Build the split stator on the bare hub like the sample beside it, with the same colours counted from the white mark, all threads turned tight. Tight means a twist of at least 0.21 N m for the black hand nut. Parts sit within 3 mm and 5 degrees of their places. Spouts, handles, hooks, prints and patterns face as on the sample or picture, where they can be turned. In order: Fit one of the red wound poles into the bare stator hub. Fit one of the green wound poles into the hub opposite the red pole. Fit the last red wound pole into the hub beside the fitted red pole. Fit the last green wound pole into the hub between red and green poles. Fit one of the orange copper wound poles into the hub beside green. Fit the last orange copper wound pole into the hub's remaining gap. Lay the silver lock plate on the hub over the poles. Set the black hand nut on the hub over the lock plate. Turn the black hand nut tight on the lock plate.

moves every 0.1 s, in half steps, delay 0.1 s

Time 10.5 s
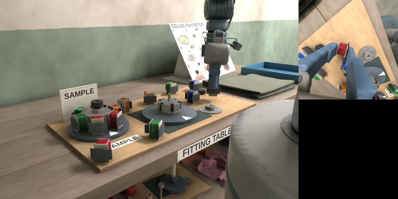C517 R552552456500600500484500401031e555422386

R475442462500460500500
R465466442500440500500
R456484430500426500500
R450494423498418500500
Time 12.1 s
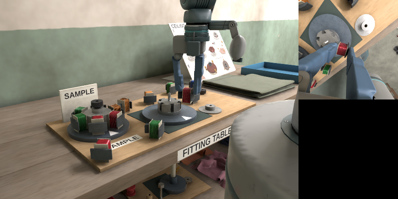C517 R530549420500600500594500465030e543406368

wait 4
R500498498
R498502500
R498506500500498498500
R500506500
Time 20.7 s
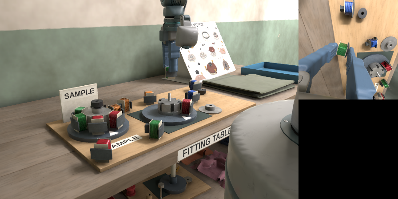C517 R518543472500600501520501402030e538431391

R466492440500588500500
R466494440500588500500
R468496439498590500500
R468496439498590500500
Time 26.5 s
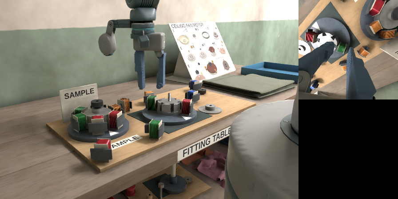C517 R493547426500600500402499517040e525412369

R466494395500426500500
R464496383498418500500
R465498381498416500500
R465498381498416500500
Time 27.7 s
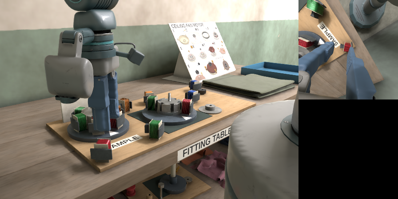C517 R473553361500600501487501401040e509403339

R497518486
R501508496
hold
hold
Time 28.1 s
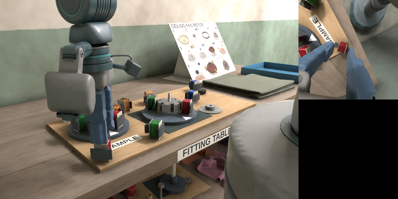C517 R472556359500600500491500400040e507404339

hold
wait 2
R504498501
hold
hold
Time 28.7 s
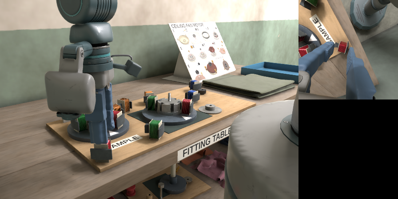C517 R473555360500600500490500400040e507404339

hold
hold
R502498500500498500500
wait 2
R502502498
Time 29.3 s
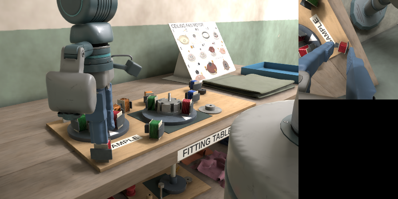C517 R473556360500600500491500400040e507405339

R499508496500498500500
R499514496
R502516498
R502516500
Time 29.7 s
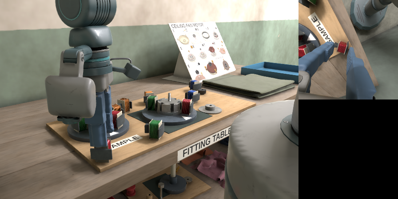C517 R472558359500600500492500400040e504406340

R502512500
R502510500
R502506500
hold
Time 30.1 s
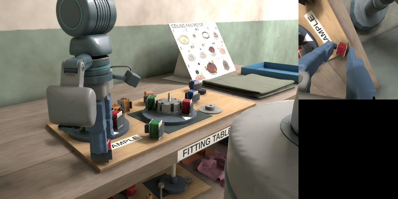C517 R472561359500600500492500400040e503408341

R502498502
hold
R502498502500500500481
hold
hold
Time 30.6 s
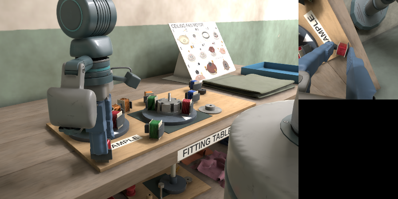C517 R472561360500600500492500400039e503408341

hold
hold
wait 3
R503488497
R504474499
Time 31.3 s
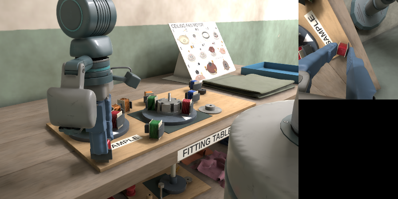C517 R472561360500600500492500400031e503408341

R510452506500498502500
R518432516
R534424533500494500500
R548432551500492498500
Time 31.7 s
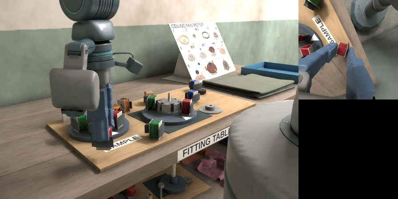C517 R474550362499600500493500400031e514400338

R565452570500490498500
R576472584500488500500
R581488589500488500500
R583496588502488500500
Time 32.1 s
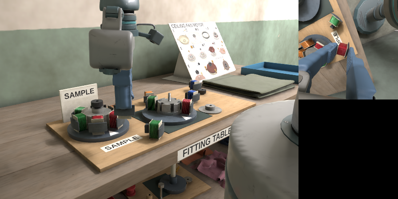C517 R488542378499600499502499400031e526397343

R583498588502486498500
R581498587502486498500
R575498582502488498500
R567500573504490499500
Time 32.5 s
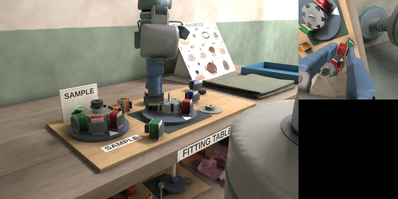C517 R505541396499600499511499401031e534398352

R554508558502492500500
R540518542502494500500
R524528525502496498500
R511534512
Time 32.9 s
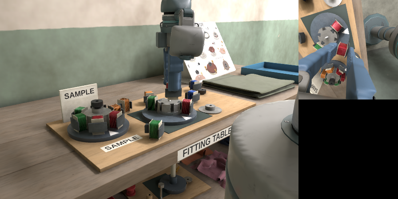C517 R515544408499600499517499401031e537402360

R502528502
R502518498
R501506496
hold
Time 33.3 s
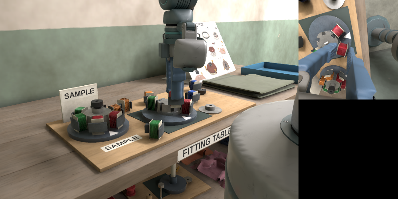C517 R516550409500600500517500401031e535404363

hold
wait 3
R499498496
hold
hold
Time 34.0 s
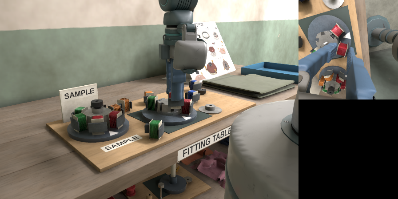C517 R516550409500600500517500401031e535404363

R500496498
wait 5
R500498498
R499502496
R497506497502500498500
R499508496
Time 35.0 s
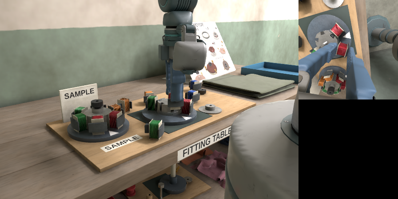C517 R515551409501600500517500401031e535405364

R500508498
R502508498
R500506498
R502508498
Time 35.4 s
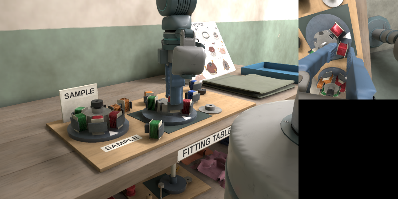C517 R515553409501600500517500401031e534406365

R502508498
R502508498
R502506498500500500500
R500506498
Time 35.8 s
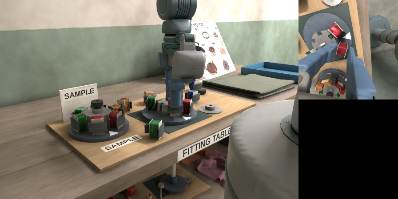C517 R515555409501600500517500402031e533407367

R500508498
R500508498
R502506498
hold
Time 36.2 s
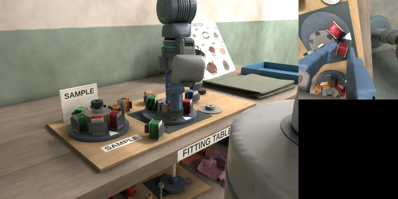C517 R515558409501600500517500401031e533409368

hold
hold
R501496496500500500510
R501494494500500500509
hold
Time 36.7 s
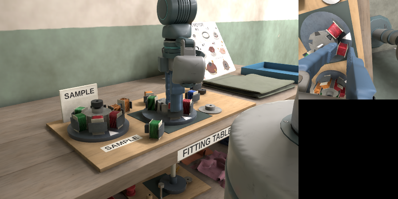C517 R516558408501600500518500402036e533408368

hold
hold
hold
hold
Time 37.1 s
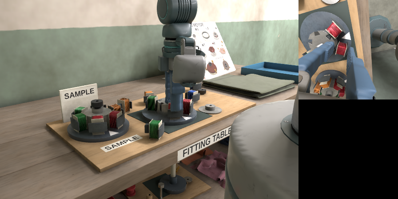C517 R515557408501600500517500402040e533408368

R502486498
R501472496
R498454490500494500500
R495446485500484500500
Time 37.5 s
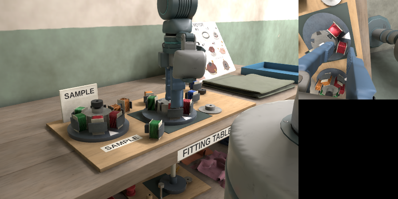C517 R515552408501600500519500402040e534405364

R489456476500464500500
R484474465500446500500
R477490454500430500500
R474498446498420502500
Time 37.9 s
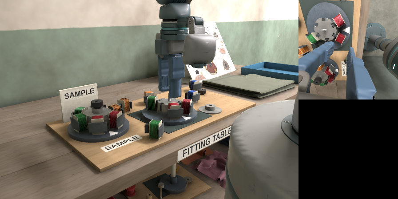C517 R512546401501600501553500415040e534400356

R473512444498418500500
R477524450498424500500
R481534459498438500500
R487536468498456502500
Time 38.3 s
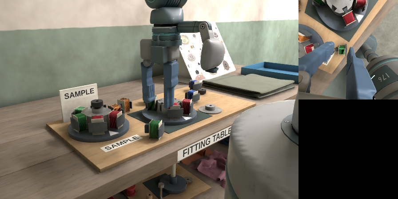C517 R507551391501600500589499455040e529401355

R494528481500474502500
R500516490500488500500
R501506496500496500500
R500500498
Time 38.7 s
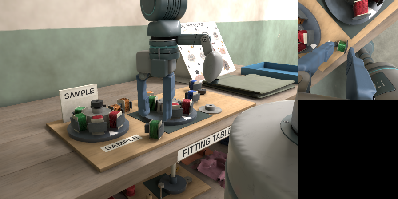C517 R506556388500600500594500467040e526403357

hold
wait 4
R502502500
R502508500500498500500
R502514500
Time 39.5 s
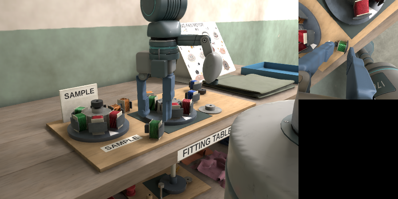C517 R506556388500600500594500467040e526404358

R500516498
R500514498
R502514498
R502510498
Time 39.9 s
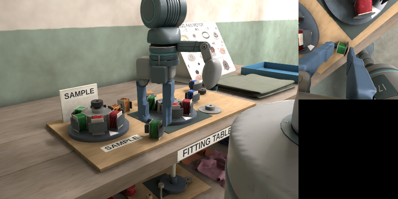C517 R506560388500600500595500468040e524406361

R502506498
R500500498
R498498498
hold
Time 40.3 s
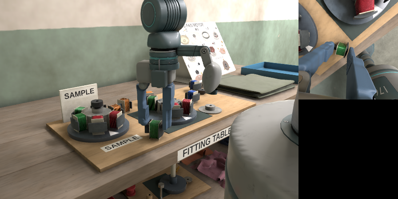C517 R506561388500600500595500468040e524407361

hold
hold
R502498500500500500481
hold
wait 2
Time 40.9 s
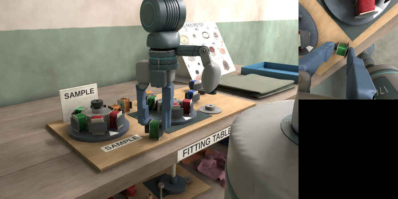C517 R506561389500600500595500468039e524407361

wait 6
R502500498
hold
hold
R502488500
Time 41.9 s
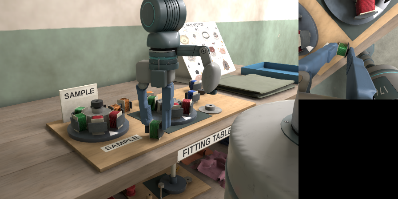C517 R506561389500600500595500468030e524407361

R502472500500504500500
R499446504500516500500
R496426511500532500500
R495422522500552500500
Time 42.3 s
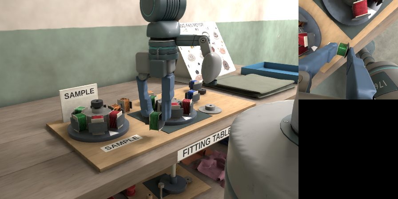C517 R505551390500600500590500457030e528401355

R492434530500568500500
R490458537502580500500
R490478539502588500500
R492492537500590500500
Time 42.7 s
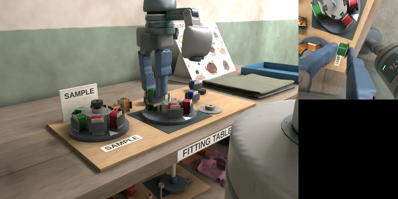C517 R503542397500600500553500415030e532399352

R492496537500590500500
R490498537502590500500
R490498537502590500500
R490496537502590502500
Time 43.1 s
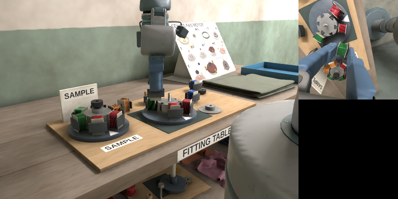C517 R501542405500600499489500401030e530401356

R492498537502588502500
R493506532502580500500
R494514528502568500500
R494526520502552500500
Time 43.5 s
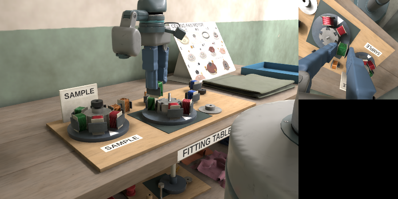C517 R499544413500600500436500423030e529405361

R497534513500536500500
R497528507500518500500
R500518500502506502500
hold
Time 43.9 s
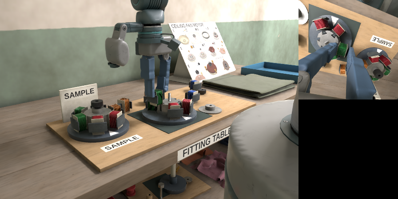C517 R499550415500600500424500435030e527409365

R501500496
R500496500500500500500
hold
hold
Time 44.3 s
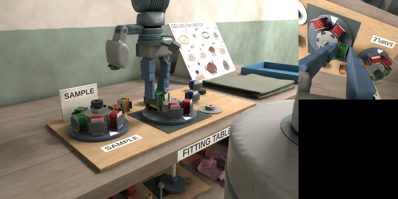C517 R499550415500600500424500435030e527409365

hold
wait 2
R499498496500502500500
R499500496498502500500
R499504496
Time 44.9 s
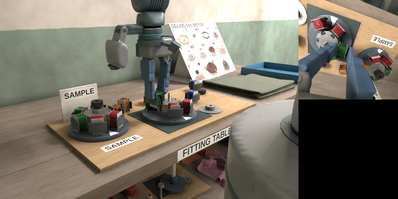C517 R499551415499600500423499436030e527409366

R499506496
R501508496500500502500
R502508498
R502508498
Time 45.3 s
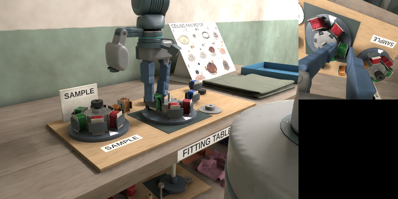C517 R499552415498600500423499436030e526410367

R501508496
R501508496
R501508496
R501508496
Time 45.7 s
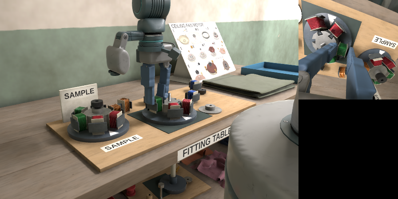C517 R499555415498600500423499436030e526411368

R501508496
R501508496
R501508496
R501504496
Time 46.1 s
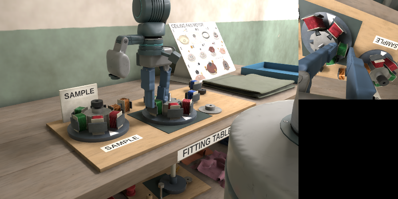C517 R499557415498600500423499436030e525412369

hold
R501498496
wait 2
R499496496500502498510
R499494496500500498509
